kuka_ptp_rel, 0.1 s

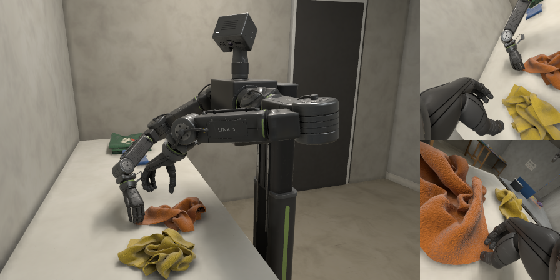R joints 60 22 -92 71 105 -52 -73, 464 -4 815, 0 0 -100, -31 95 0, 13, tips 13 27 104, 17 52 105, 4 52 105, -11 53 102, -23 55 92. L joints 52 93 -58 130 89 -47 -3, 400 291 1052, 0 0 -100, -76 64 0, 43, tips 13 -11 105, 18 -67 106, 3 -68 105, -10 -68 102, -23 -70 92. Torso joints 793. Base. Camera 481 1050 1372, -27 -93 -24, -96 28 -2

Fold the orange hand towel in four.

R: PTP_REL {A1 0.05, A2 -0.88, A3 0.51, A4 -1.86, A5 0.43, A6 -0.76, A7 -1.00}
R: GRIP(14.2)
L: GRIP(43.4)
